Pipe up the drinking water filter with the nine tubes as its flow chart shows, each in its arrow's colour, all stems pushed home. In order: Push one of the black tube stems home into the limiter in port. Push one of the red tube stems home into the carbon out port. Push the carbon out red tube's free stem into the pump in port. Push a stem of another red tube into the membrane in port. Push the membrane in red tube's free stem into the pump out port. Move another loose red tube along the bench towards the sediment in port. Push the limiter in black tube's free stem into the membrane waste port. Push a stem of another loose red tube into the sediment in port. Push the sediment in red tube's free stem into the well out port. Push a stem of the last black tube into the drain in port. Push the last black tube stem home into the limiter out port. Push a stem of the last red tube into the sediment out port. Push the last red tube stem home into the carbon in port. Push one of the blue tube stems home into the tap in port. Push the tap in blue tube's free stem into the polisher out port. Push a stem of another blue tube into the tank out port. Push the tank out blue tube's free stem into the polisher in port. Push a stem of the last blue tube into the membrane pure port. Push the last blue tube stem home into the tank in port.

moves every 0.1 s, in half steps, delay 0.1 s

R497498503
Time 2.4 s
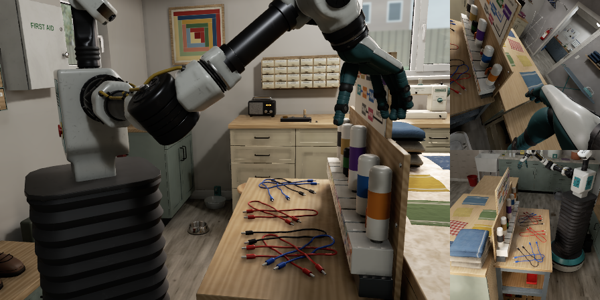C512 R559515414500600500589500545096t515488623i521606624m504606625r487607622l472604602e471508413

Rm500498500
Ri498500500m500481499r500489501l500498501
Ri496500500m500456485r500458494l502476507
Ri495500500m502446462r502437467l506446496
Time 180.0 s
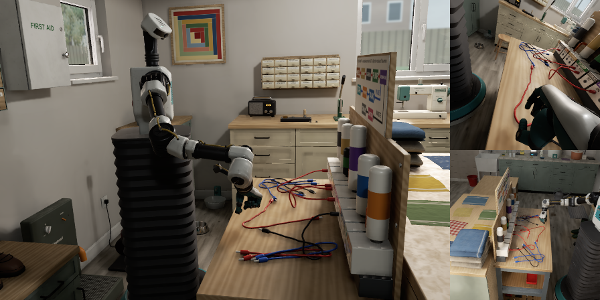C512 R511623575482598512554500584011t517529607i518566608m506543574r490540566l478539559e442554583

B505464532
B506457538
B507454540
B507453542
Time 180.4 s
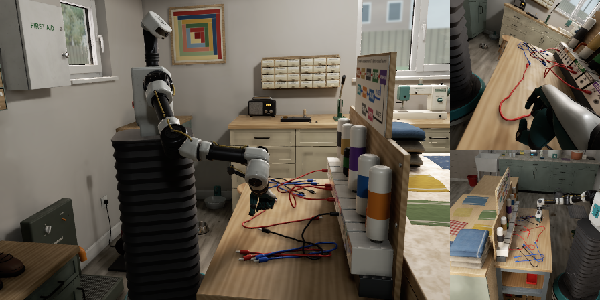C512 R524624569481598511547499588011t517529607i518566608m506543574r490540566l478539559e455555572

B507455541
B506458538
B505465532
B504472526
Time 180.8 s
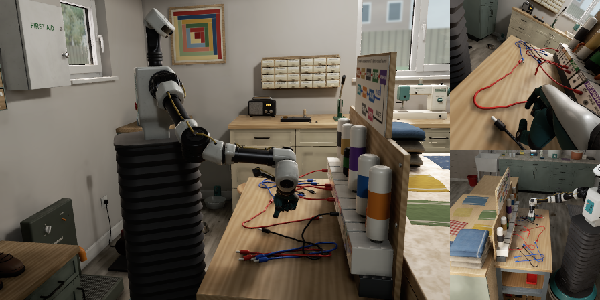C512 R543624564480598509537499593011t517529607i518566608m506543574r490540566l478539559e473554558

B503481517
B501491508
hold
hold
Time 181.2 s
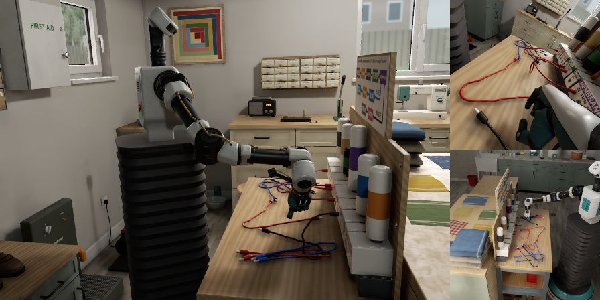C512 R553624563479598507531499595011t517529607i518566608m506543574r490540566l478539559e483554553

hold
hold
hold
hold
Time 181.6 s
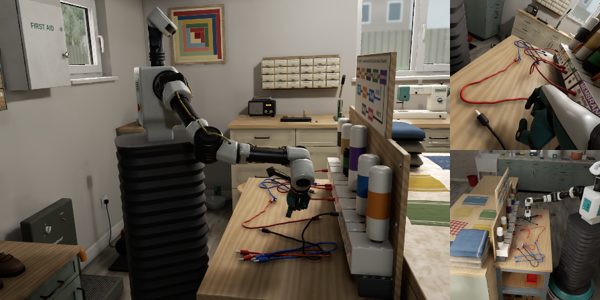C512 R552623564480598507531500595011t517529607i518566608m506543574r490540566l478539559e483554553

hold
hold
R486500498502508504500
R474506494504516511500
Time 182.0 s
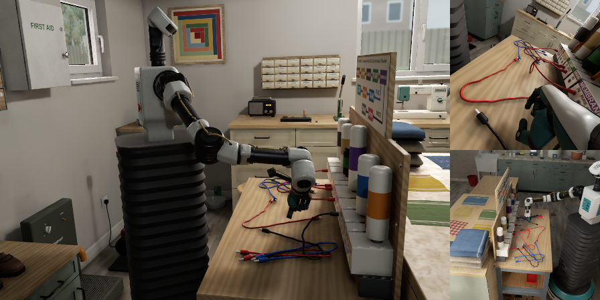C512 R552624563480598507531499595011t517529607i518566608m506543574r490540566l478539559e483554553

R462512489507524516500
R458512488510528519500
R458512488511528518500
R464510490510526513500
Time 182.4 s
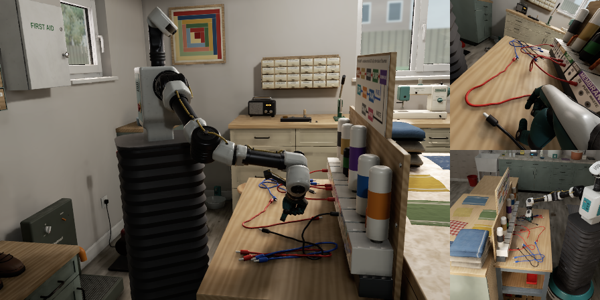C512 R546626561472595515544499590011t517529607i518566608m506543574r490540566l478539559e479553550

R471508494507520511500
R477504496505514510500
R487500497503508505500
hold
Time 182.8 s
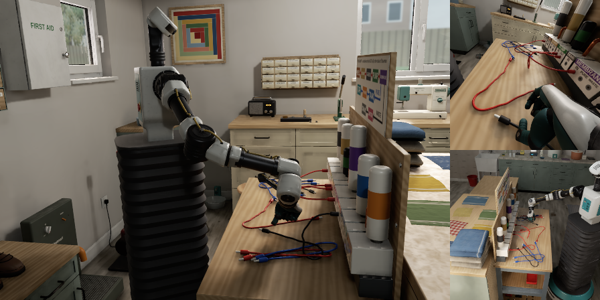C512 R540628560467591524556499583011t517529607i518566608m506543574r490540566l478539559e476551547

hold
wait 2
R499496504
R499498504
hold
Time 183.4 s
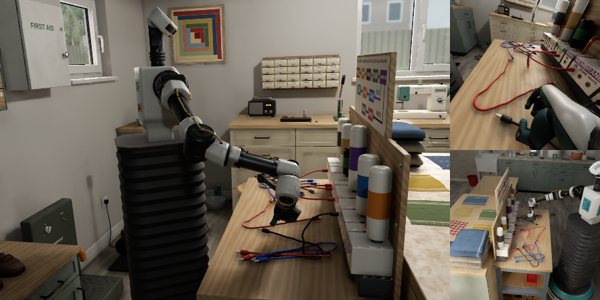C512 R540628559467591525557498582011t517529607i518566608m506543574r490540566l478539559e476550547

R499498504
hold
hold
R486510504
R475526505500502497500
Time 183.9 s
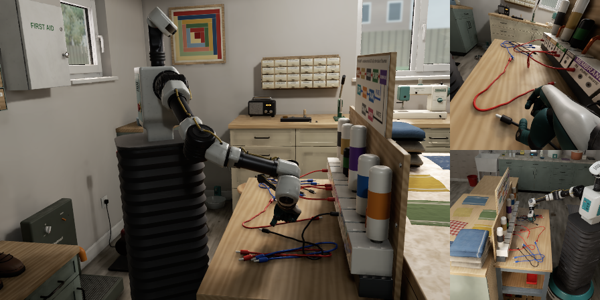C512 R540629560467591525557498582011t517529607i518566608m506543574r490540566l478539559e476551547

R469540505498502496500
R475542505
R483540504
R490532505
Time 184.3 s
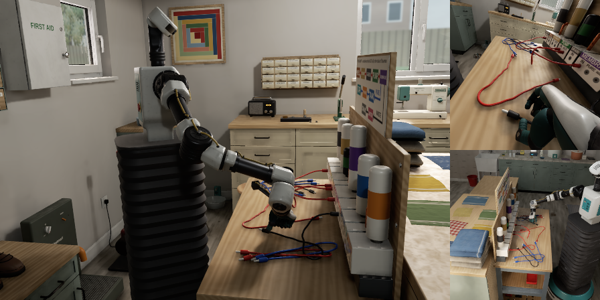C512 R535636560469592525558498582011t517529607i518566608m506543574r490540566l478539559e473553547

R495518503
hold
hold
hold
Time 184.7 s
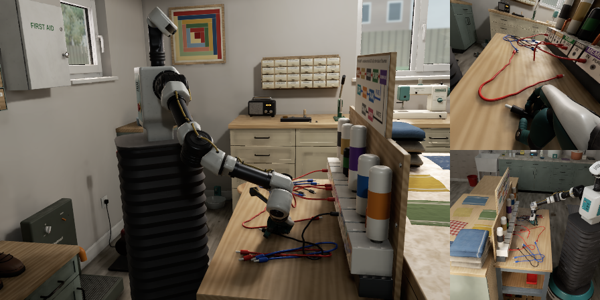C512 R534640560469592524558498582010t518529606i518566608m506543574r490540566l478539559e473556550

Rt500505501i500495500
hold
Ri500495500
Rt499502500i501495500
Ri501495500
